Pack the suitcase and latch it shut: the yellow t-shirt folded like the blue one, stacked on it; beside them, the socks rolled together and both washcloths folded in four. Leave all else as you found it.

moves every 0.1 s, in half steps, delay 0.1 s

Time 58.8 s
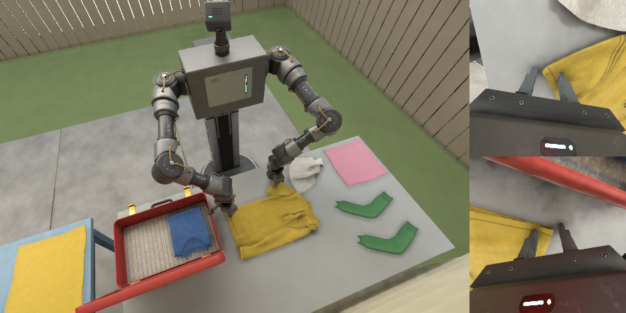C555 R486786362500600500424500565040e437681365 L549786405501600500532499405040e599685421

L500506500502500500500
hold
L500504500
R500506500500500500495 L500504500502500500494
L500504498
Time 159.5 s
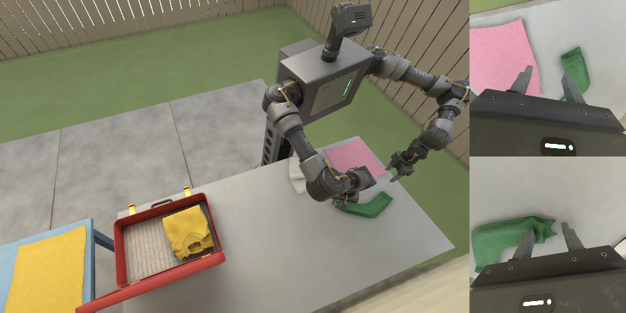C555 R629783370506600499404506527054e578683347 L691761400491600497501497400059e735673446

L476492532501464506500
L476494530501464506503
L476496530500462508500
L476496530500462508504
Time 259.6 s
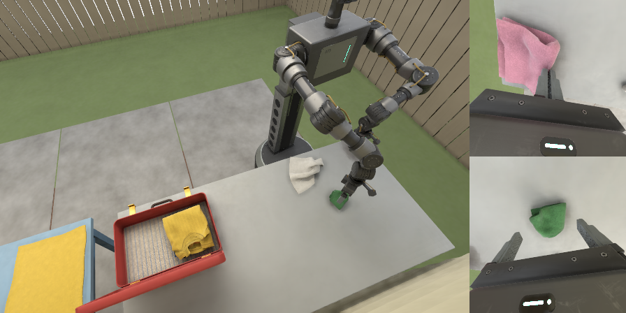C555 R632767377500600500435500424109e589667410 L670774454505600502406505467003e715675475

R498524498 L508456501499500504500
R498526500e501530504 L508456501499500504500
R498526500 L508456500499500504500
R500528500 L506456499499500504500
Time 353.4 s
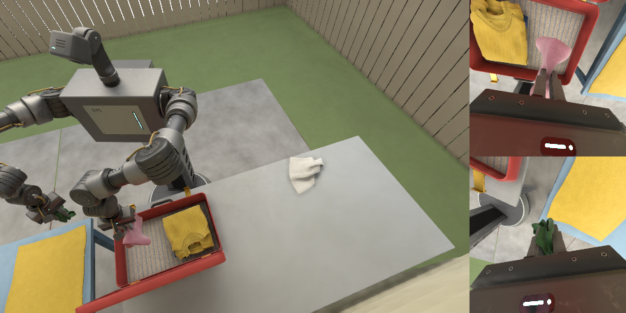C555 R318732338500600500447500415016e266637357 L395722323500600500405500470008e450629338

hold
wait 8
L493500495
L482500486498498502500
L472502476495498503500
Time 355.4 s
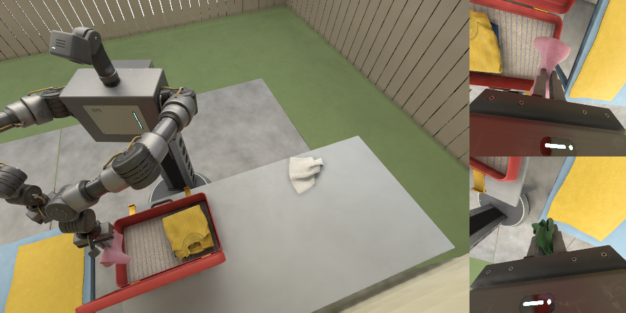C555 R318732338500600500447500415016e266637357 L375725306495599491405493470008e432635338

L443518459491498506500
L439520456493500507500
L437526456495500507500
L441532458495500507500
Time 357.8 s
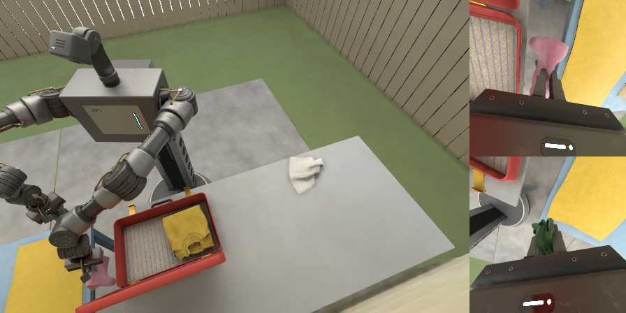C555 R318732338500600500447500415016e266637357 L357750291482597484407478471008e415659339

L529518507499500506500
L529520509499500506500
L529518509501502506500e545500486
L529518509501502506500
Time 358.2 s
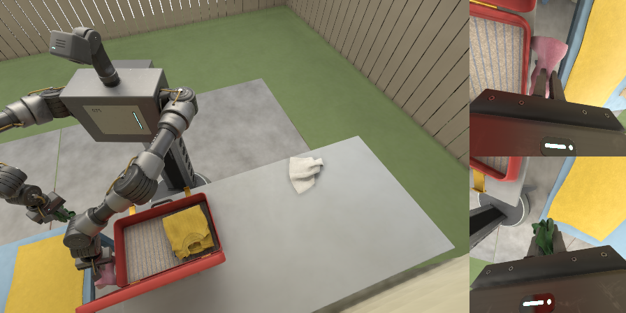C555 R318732338500600500447500415016e266637357 L363754293479596484407475472008e424660337

L529516509499500506500
L531518510499500506500
L531518510
L531518510499500504500
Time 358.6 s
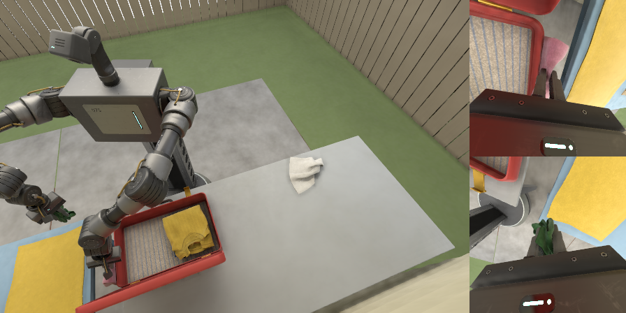C555 R318732338500600500447500415016e266636357 L369757295476596484408472472008e433661335

L528518511499500504500
L531518510499500506500
L530520512
L531522510498500502500
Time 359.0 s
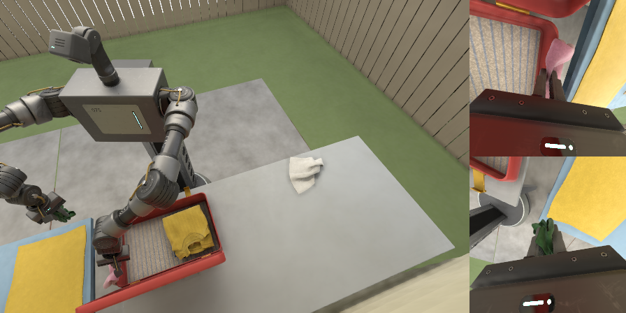C555 R318732338500600500447500415016e266636357 L375761297473595483409469473008e441664334

L529522509498500502500
L529524509
L529524509500500502500
L527524509
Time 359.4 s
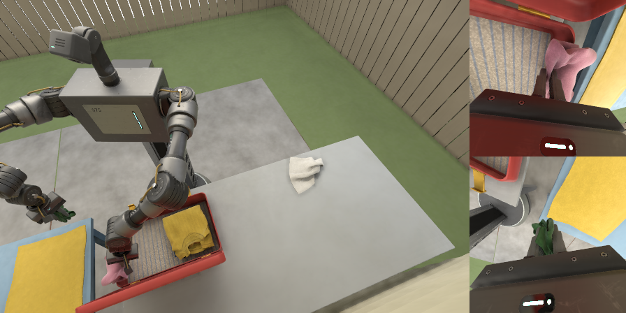C555 R318732338500600500447500415016e266636357 L381766299472594482409468473008e448666334

L527522509497500504500
L527524509
L527524509497500504500
L525524509
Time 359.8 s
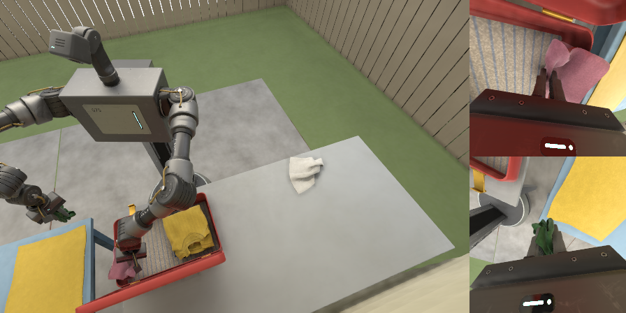C555 R318732338500600500447500415016e266636357 L386771301471594481410466474008e453670334

L527522509497500504500
L527522509497502504500
L527522509497502504500e526510503
L523520508497500504500
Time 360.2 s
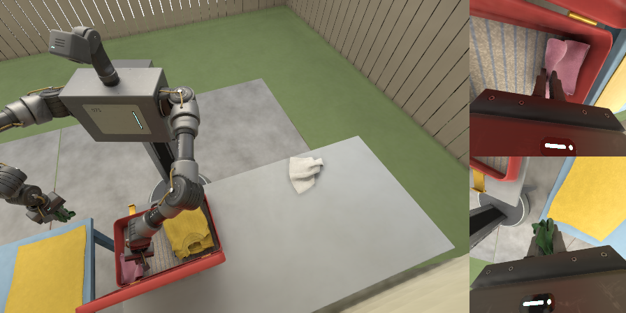C555 R318732338500600500447500415016e266636357 L391775302469593480410465475008e458672335

L519516508497500504500
L515514505497500504500
L511510504
hold
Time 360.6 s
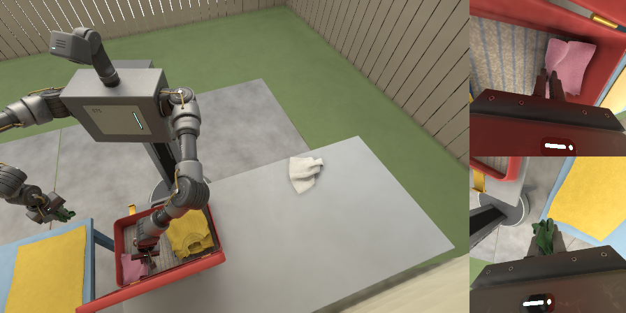C555 R318732338500600500447500415016e266637357 L395778303468592478411463475008e462674335

L502502502
L500500500
hold
hold
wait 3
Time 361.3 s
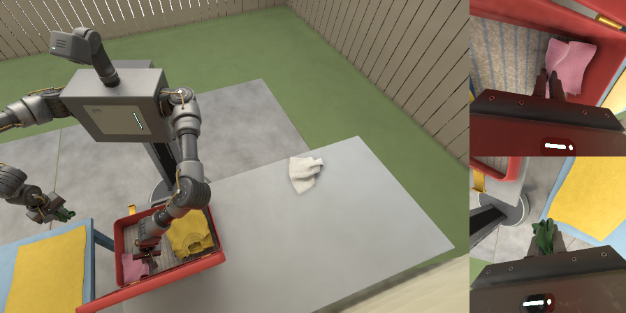C555 R318732338500600500447500415016e266637357 L395779304468592478411463475008e463674336

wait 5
L502502500497500504500
L506504503497500506500e521514506
L509506504496502509500e535522511
L511506504495502513500e544528514
L512506502495502515500e548528517
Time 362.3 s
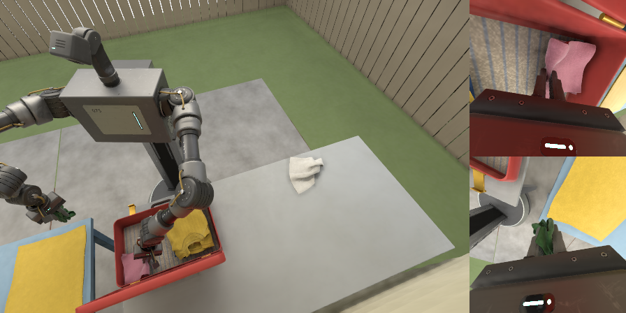C555 R318732338500600500447500415016e266637357 L396779304464590477412459477008e469678337

L511506504495502515510e549526519
L509502504495502513500e538518515
L507500503496500509514
L506498501498500502500
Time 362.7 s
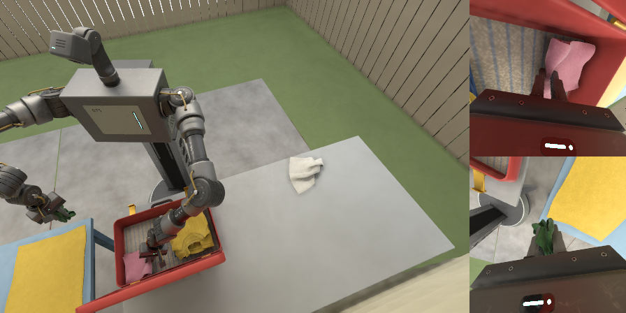C555 R318732338500600500447500415016e266637357 L398780305456586475416451479018e475681340

L508500501501498494500
L511500504505498487500
L517500507505498483500
L521500508505498483500
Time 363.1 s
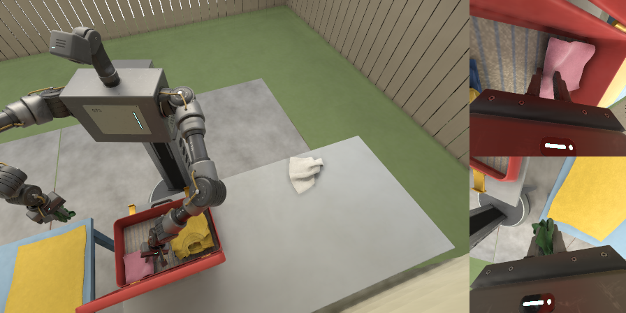C555 R318732338500600500447500415016e266637357 L400780305459587474414453478022e475680340

L523500508507498483504
L523498508507498483500
L519496506505498483500
L515494507505498485500
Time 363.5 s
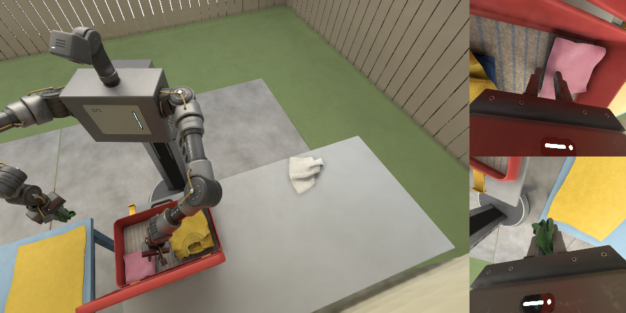C555 R318732338500600500447500415016e266637357 L404780307470593478410465475026e472677338

L511490504504498489500
L509484504504498491500
L507482505502500490503
L505480505501500492500
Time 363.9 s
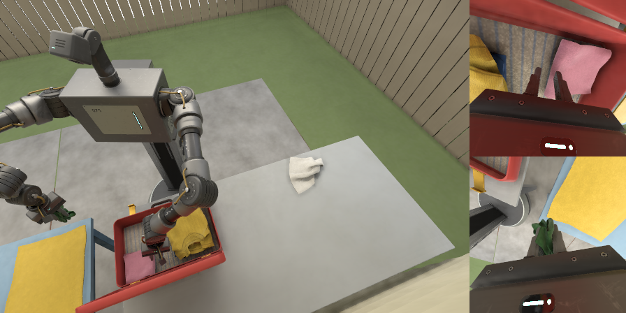C555 R318732338500600500447500415016e266637357 L407778308479596480407474472026e468672336

L503480505503500493500
L502484502503498494500
L500488502
L502494500500500498500
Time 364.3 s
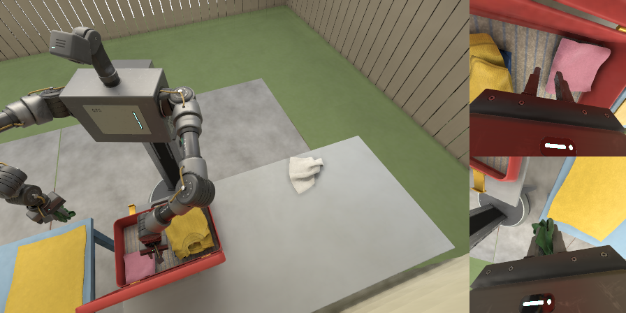C555 R318732338500600500447500415016e266637357 L408775309483597482407478472029e467670336

hold
hold
hold
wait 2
L498500502
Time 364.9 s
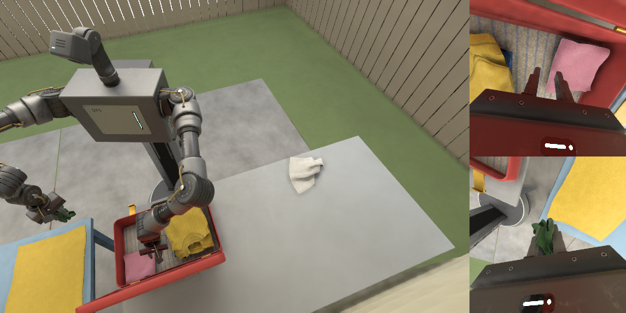C555 R318732338500600500447500415016e266637357 L408774309484597482406479472029e467669336

hold
hold
hold
L500492502500500498500
L501484504501500496503
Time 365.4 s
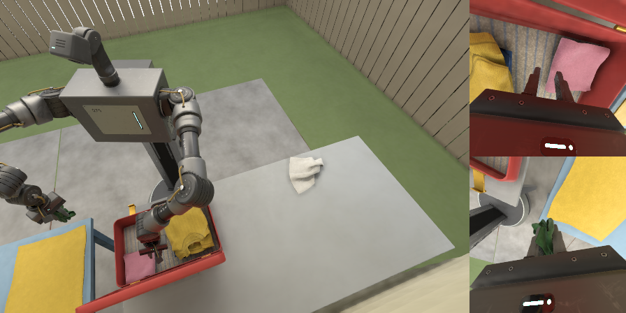C555 R318732338500600500447500415016e266637357 L408774309484597482406479472029e466669336

L501472506501500494500
L500466510501498492506
L500456512501498492500e481456494
L499452514502498490500e481454494
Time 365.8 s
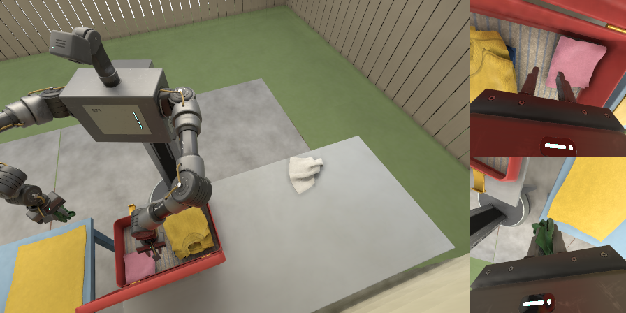C555 R318732338500600500447500415016e266637357 L408768310488598482406483471035e465665335

L501448514504498491500e482456497
L501448514504498489504
L502452513502498490500
L502460513502498490500
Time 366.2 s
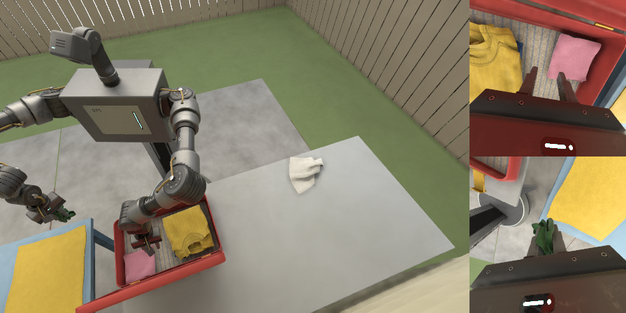C555 R318732338500600500447500415016e266637357 L408757313496599484405491469039e461654334

L502470509
L501478506503500494500
L499488504
hold
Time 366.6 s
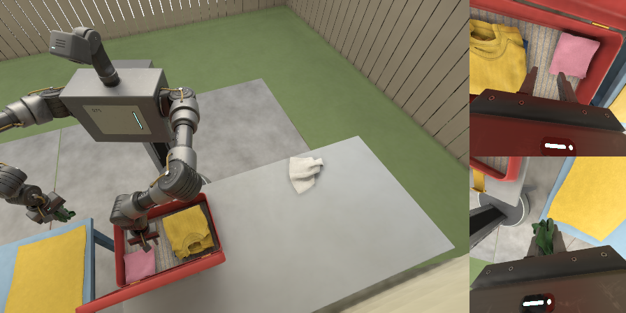C555 R318732338500600500447500415016e266637357 L408752315500599485405495469039e459651334

hold
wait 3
R502500500 L502498502
R508500501500496500500 L508492510500496500500
R518500501498494500500 L519484520502492500503
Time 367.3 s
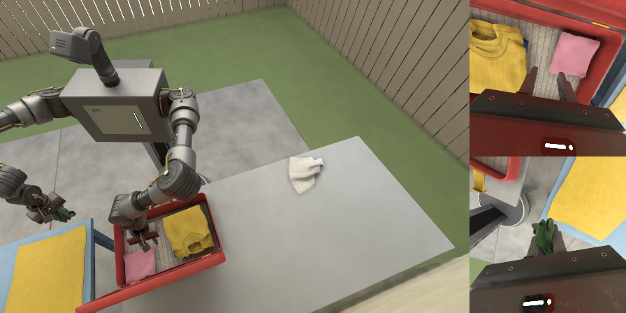C555 R319732338500600500448500415016e267637357 L408751316500599486405495468039e459650334

R532500502498488500500 L532472536504486501500
R544498502498484500500 L544464549504482501505
R557498502498480500500 L553458555504476501500
R565500500496480499500 L557458555506474499500e550460517
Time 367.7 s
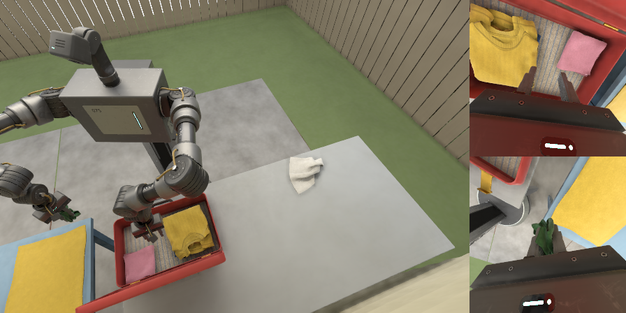C555 R325732339501600499455499411016e271637354 L415746323501599487409496459044e465647336

R571500499496478499500 L553462544508474500500
R574500497496476499500 L549470532508474501500
R580502495494476501500 L543476520506474501500
R585506493492476500500e583496471 L542480514506476501500
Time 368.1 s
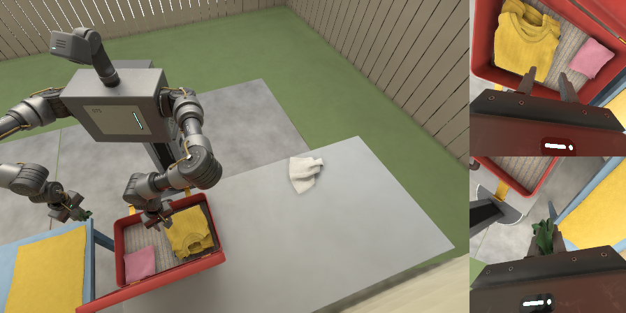C555 R342732338501600495472496404016e286637347 L426738331502600492419497441044e478640340

R591508493492474500500 L539482509504478501500
R593510491492474499500 L537482507504480503500
R598514490492474499500 L533482506504480503500
R596516487492476500500 L531484506506478503500
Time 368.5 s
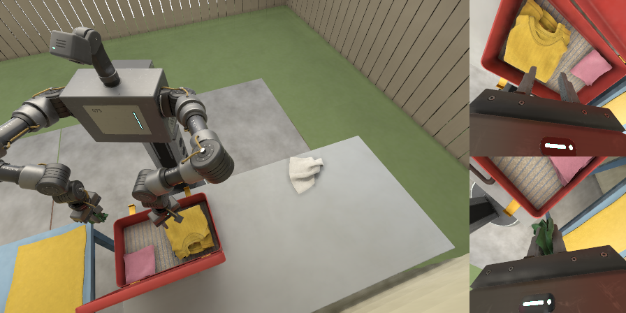C555 R361734336503600490489491401016e304638342 L434734333501600495429497430044e486637344

R594520485492476500500 L530488504506478501500
R592520485492476500500 L528490501504478501500
R588522484492474499500 L526492501504478501500
R583524483492474499500e577518500 L522494502504478503500
